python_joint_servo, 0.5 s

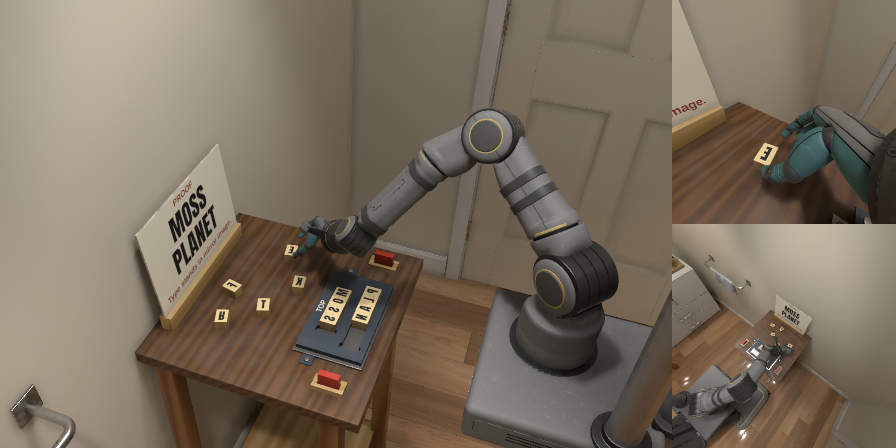R joints 41 50 40 108 53 -48 2, 592 -125 43, 64 13 -76, 19 -98 -1, 32, tips 13 9 104, 13 69 105, 5 37 62. Torso joints 579. Base. Camera 158 845 1021, 26 -71 -66, -94 -35 1
arm.servo_j([0.724, 0.870, 0.696, 1.890, 0.920, -0.831, 0.036])
arm.gripper.move(0.032)
arm.move_thumb(0.013, 0.009, 0.104)
arm.move_index(0.013, 0.069, 0.105)
arm.move_middle(0.005, 0.037, 0.062)
torso.move(0.579)
base.move(0.000, 0.000, 0.000)

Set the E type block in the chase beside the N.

arm.servo_j([0.672, 0.962, 0.666, 1.801, 0.894, -0.842, 0.037])
arm.gripper.move(0.020)
arm.move_thumb(0.013, 0.017, 0.104)
arm.move_index(0.013, 0.060, 0.105)
